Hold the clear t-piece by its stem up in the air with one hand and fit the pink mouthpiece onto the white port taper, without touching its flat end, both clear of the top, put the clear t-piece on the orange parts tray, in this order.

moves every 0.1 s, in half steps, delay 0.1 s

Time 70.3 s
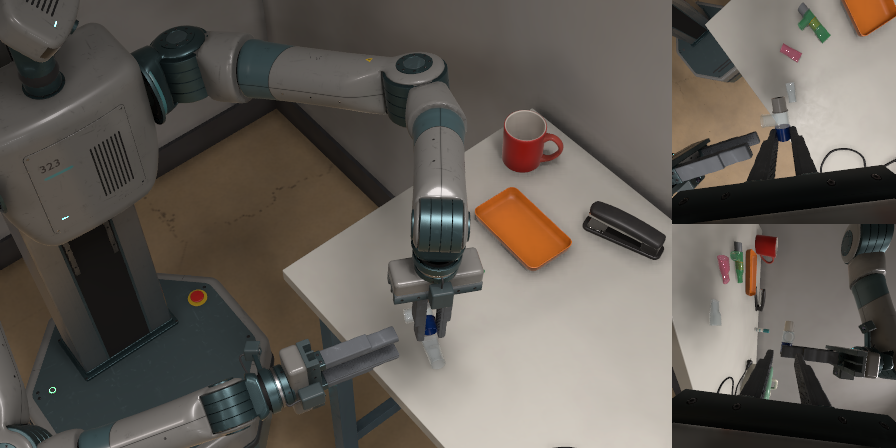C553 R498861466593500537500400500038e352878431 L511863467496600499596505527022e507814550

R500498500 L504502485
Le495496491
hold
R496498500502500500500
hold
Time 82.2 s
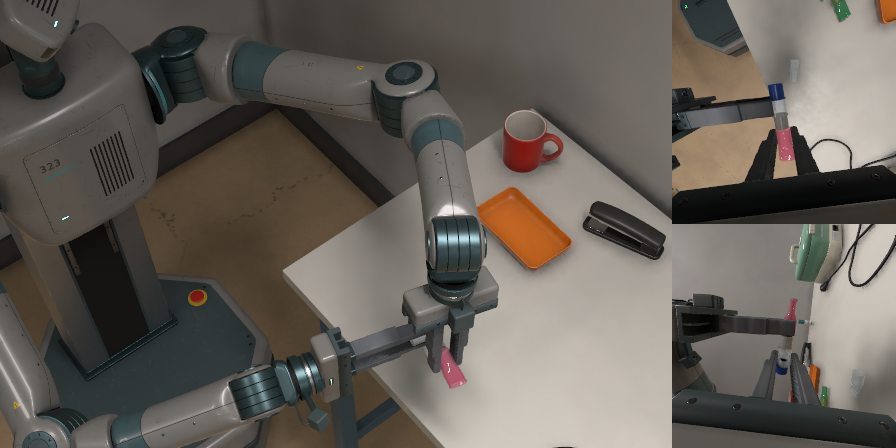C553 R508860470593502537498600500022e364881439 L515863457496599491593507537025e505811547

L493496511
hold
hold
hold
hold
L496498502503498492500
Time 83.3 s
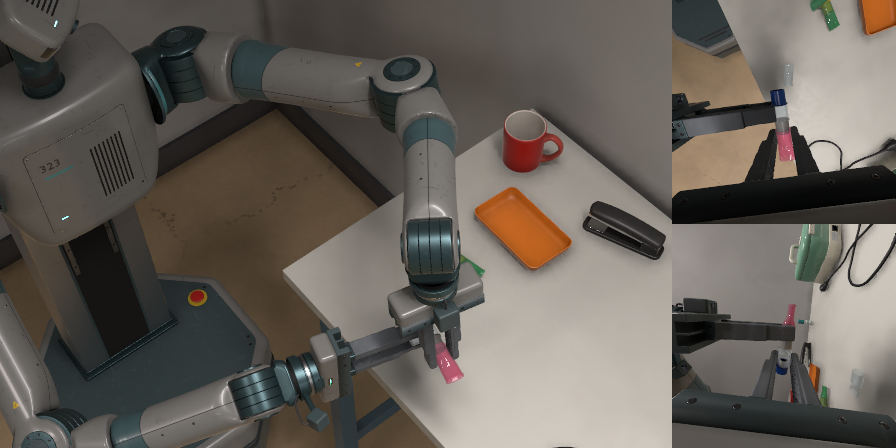C553 R508860470593502537498600500022e363881438 L514863460511599496592491538025e504808547

L492498515511500475500
L492498517511500477500e486480482
Le488484487
L493496509505500491500
R500496498 L493498505
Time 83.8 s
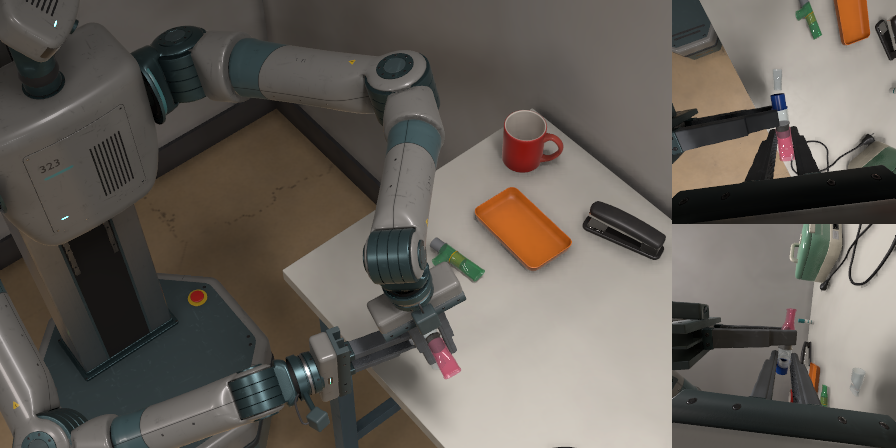C553 R508860470593502537498600500022e364881439 L514863462525597502590476537025e503805546

hold
hold
L489498505491498527500
L485498506482498550500
L485500508474498567500
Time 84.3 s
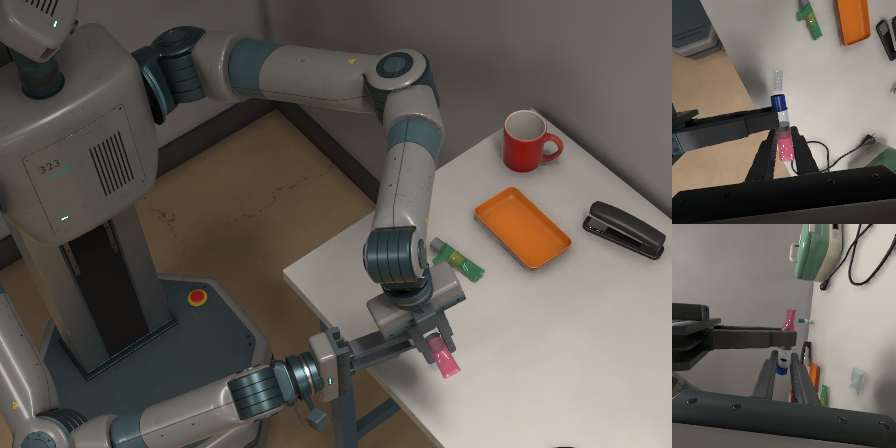C553 R508860470593502537498600500022e363881439 L514863462520598500591481538025e503805546

L487500508474498567500
L487498506475498563500
L484496502478498557500
L484496502480500551500
L486496502483500544500
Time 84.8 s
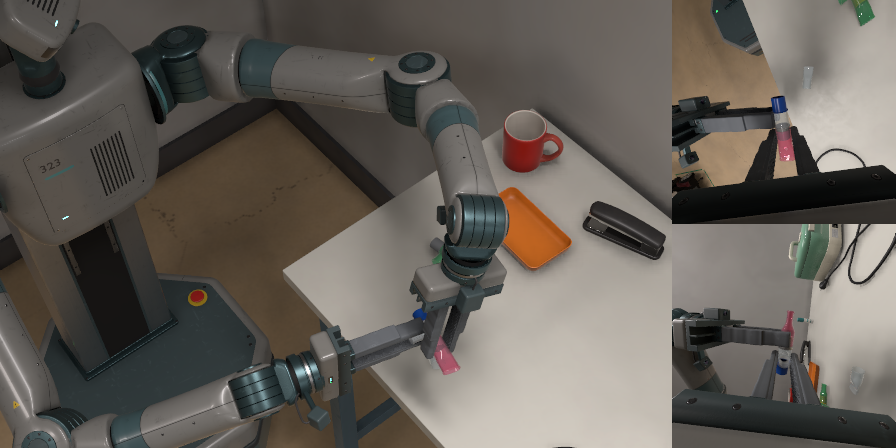C553 R508861471593503538497600500021e364881438 L513863462477596482588529538025e510815556

L486496504484500540500
L488496503488500534500
L488498503489500527500e504524504
L488498503492500521500
L488498503494500517500
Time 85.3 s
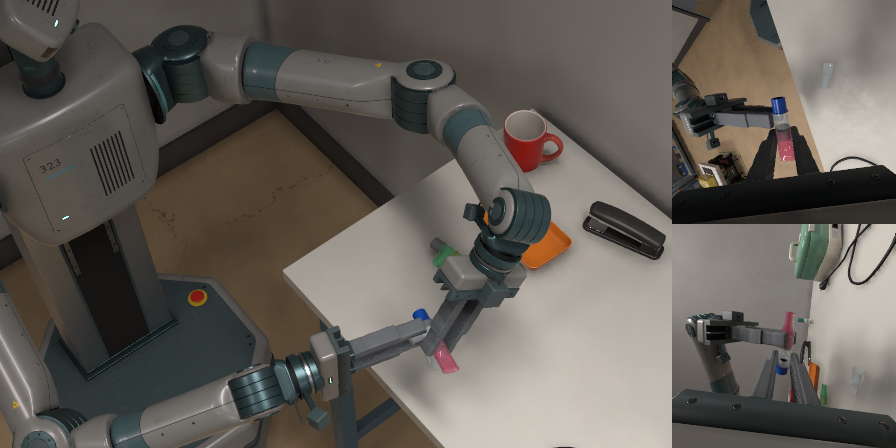C553 R508861470593503538497600500021e363881438 L512863462455585472578553534025e512823559

hold
L491498505
L491498505502502500500
L491498505505502491500
L491498505508502483500
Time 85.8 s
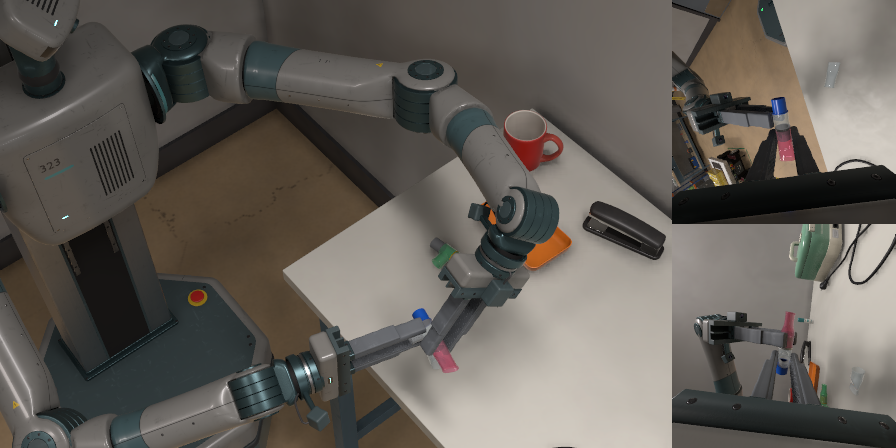C553 R508860471593503538497600500021e363881439 L512862463452582470575557533025e513824560

L491500507511502475500
L493500507515502470500
L493500507518502464500
L495500507521502457500
L495500507522502449500
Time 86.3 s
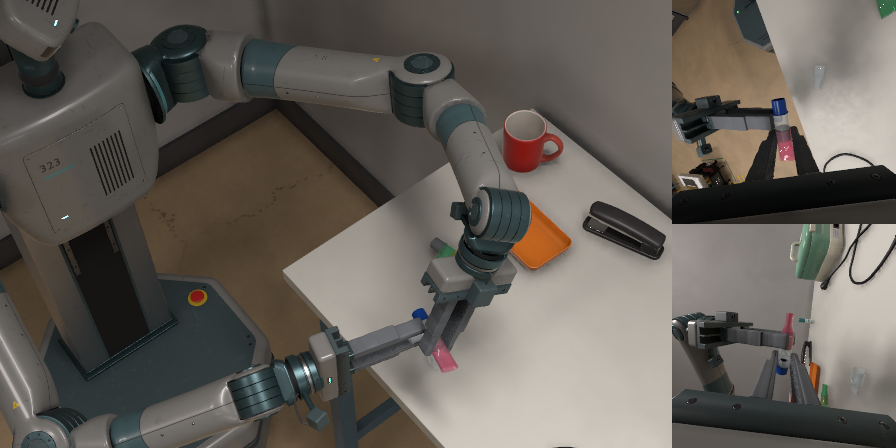C553 R508860470593502537498600500021e363881439 L512863463473594480587533537025e511818558

L495498507524502447500
L495498507518500462500e481462472
hold
L494498505505500493500
hold
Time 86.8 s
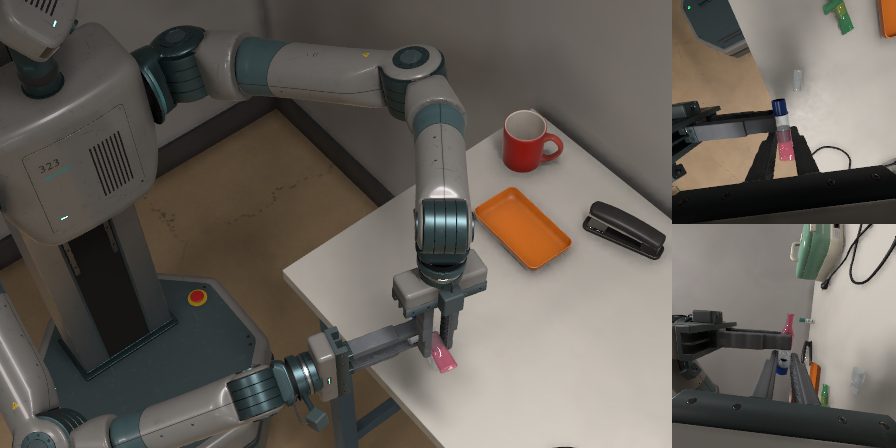C553 R508860470593502538498600500021e363882439 L512863464497599490592507539025e508811555

hold
hold
hold
L494500501
L496500496
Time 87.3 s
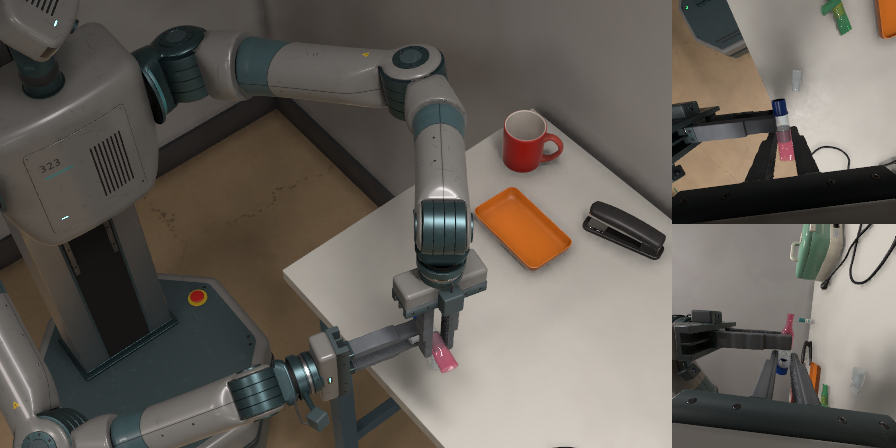C553 R508860470593502538498600500021e363881439 L512863464497599490592506539025e508810554

L499500492
L499498490
L499498492
hold
hold
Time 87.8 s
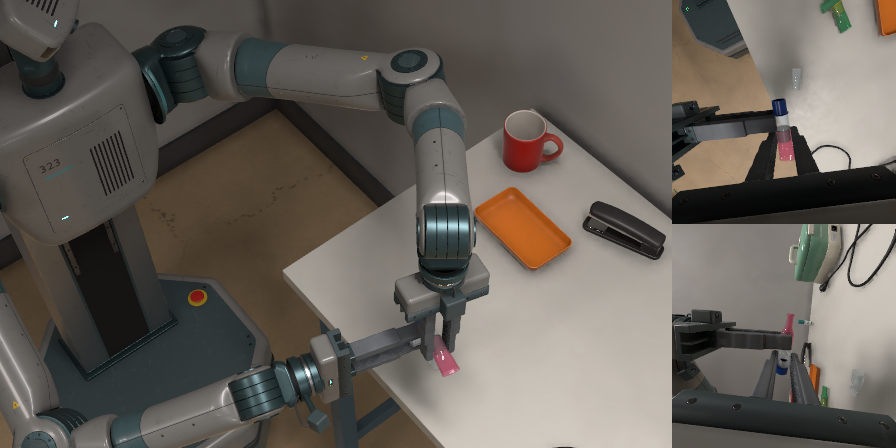C553 R508860469593502536497600501021e363881439 L513863462497600491592506539025e507810552

L498498498
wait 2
L496498500
R497496506500500498523 L494498505
hold
L494498505
hold
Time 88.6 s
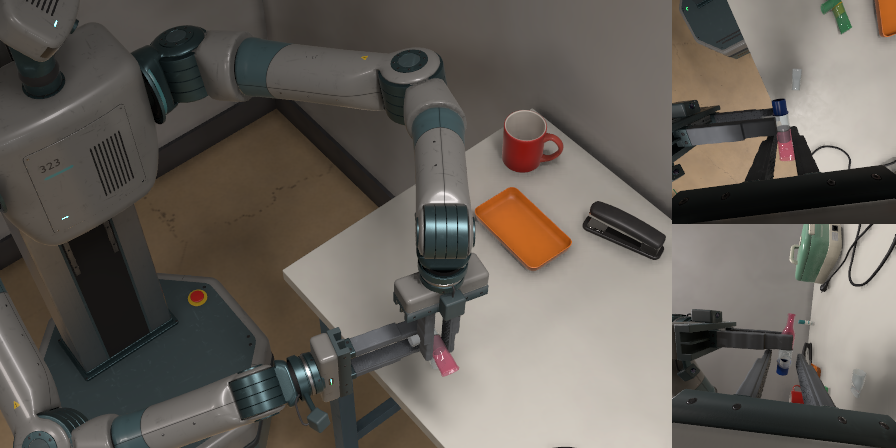C553 R509860470593502536498600501044e364881439 L513863463497600491592506539025e508811553

hold
R494496501
R488496499
R471496493
R452496483e459500479 L498498502
R426496472 L501498508
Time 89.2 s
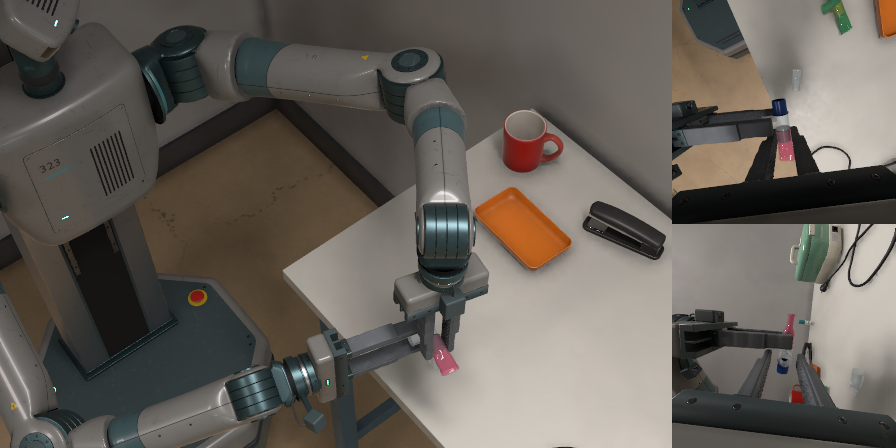C553 R506860469593502536498600500044e362881438 L513863463497600491592507539025e508811553

R410494466 L506496517500498500500
R408496468 L519496540
R420494473 L534496567500496498500
R446496484 L554498599500494498500
R469496494 L566498621500492498500e532506607
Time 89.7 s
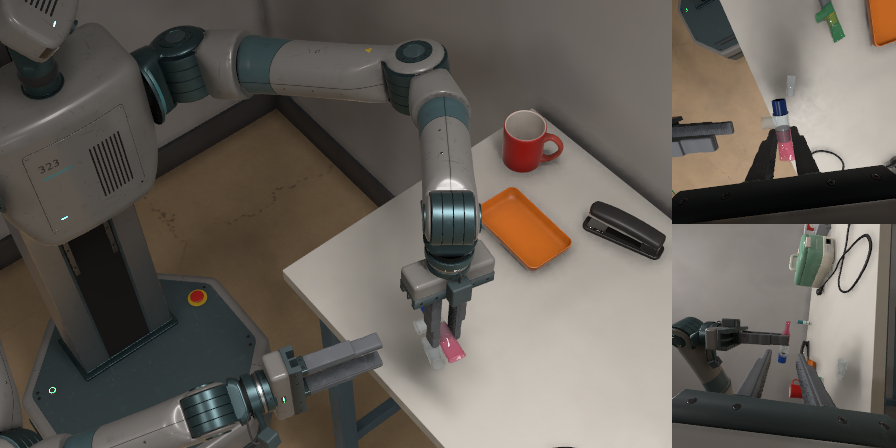C553 R489860461593502536498600500044e345883431 L518863472498600491591506541025e511812562

R486498500 L576498636502490498500
R494498501 L577498640502490498500
L577500640502490498500
L577500640502490498500
L577504642502490496500e507518614
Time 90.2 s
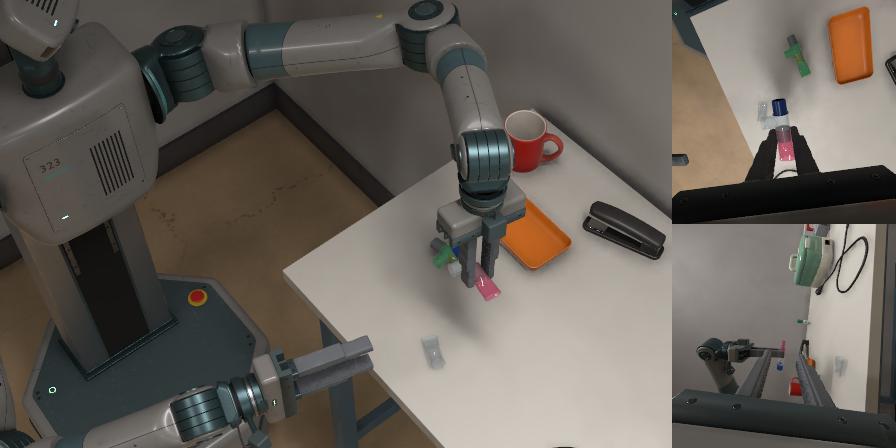C553 R488860461593502536498600500044e343883431 L534863501500600490588504547025e516814589

L577514642502490496500e501520615
L577536642502490496500e497528613
L577560640502490498500e494538605
L574590636502490498500e490550604
L569610627502490496500e487548594
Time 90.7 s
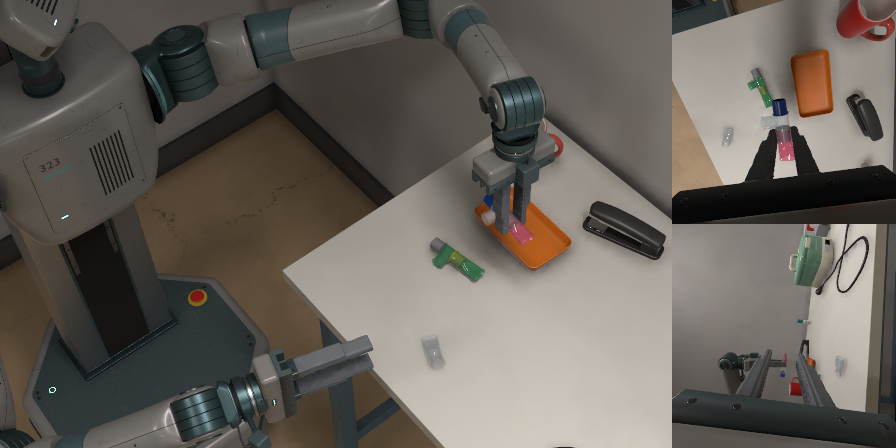C553 R488860461593502536498600500044e343883431 L549870527503600491585503553025e516819609

L557614606502492496500
L541604580
L524580550
L511558525500498498500
L501530508
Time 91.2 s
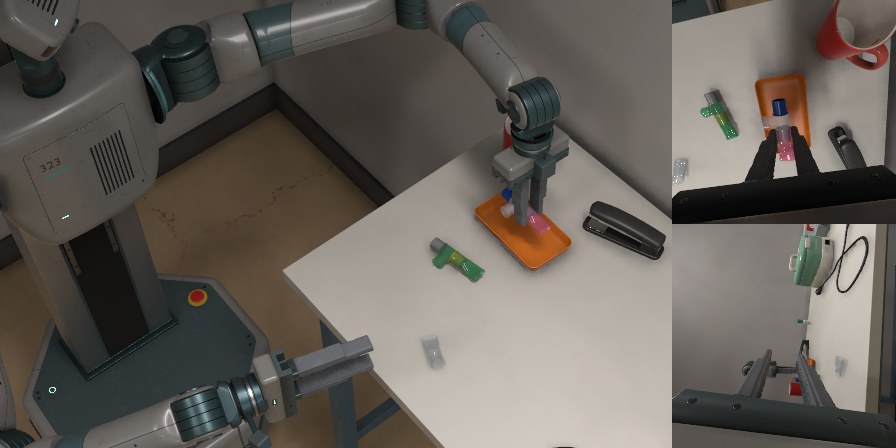C553 R488860461593502536498600500044e343883431 L559892546504600492583501557025e513828625

L498512502
hold
hold
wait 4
L496496498
hold
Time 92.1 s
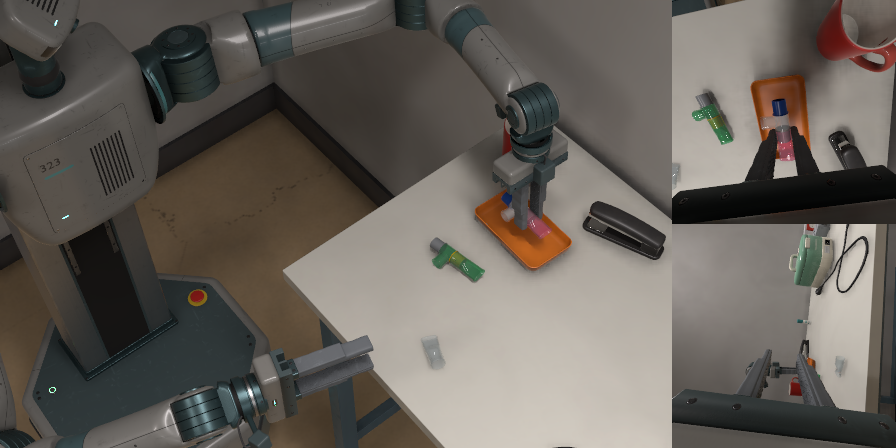C553 R488860461593502536498600500044e343883431 L559895546505600492582501557025e513829626

hold
L498496500
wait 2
L498500502
L498504504
L499514508502502498500
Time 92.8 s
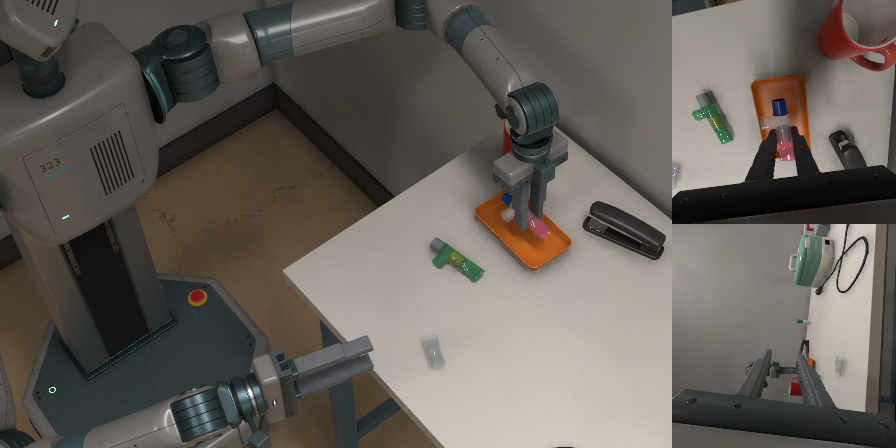C553 R488860461593502536498600500044e343883431 L560895546505600492582501557025e513829626

L499522508
L499532506
L498538502
L498538500
L498534500
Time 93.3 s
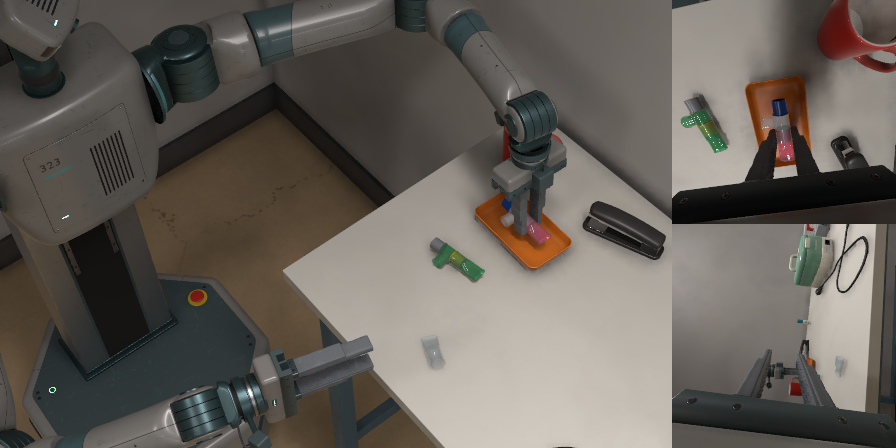C553 R488860461593502536498600500044e343883431 L560901548505600493583500556025e513830626

L498524500
L496516500
hold
hold
hold
L498500500500500500512
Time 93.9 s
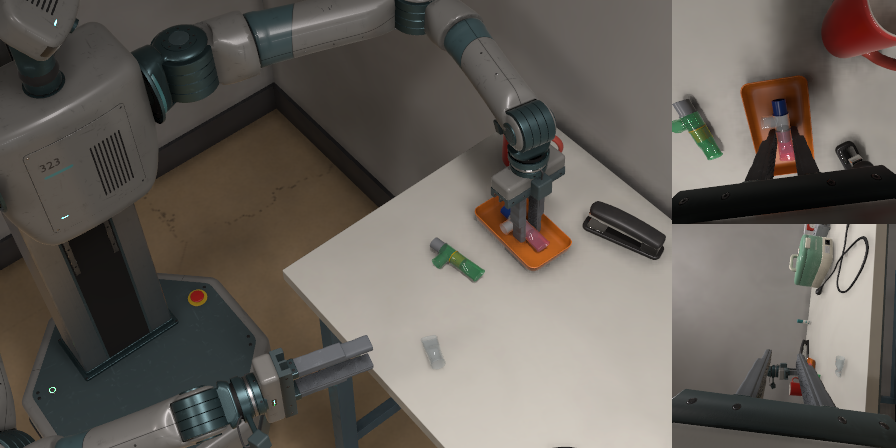C553 R488860461593502536498600500044e343883431 L560906547506600492583500556025e513832626

hold
hold
hold
L496496502
hold
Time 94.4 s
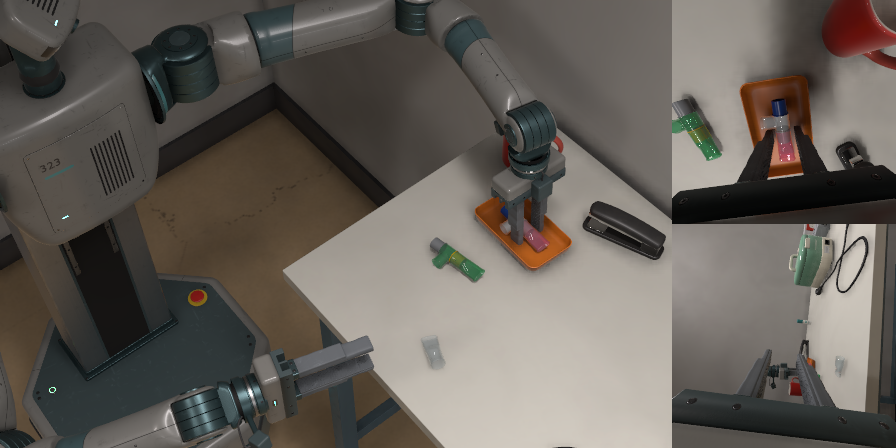C553 R488860461593502536498600500044e343883431 L560906547505600492583500556037e513832626

hold
L498486500
L498470500
L496440500
L492414501
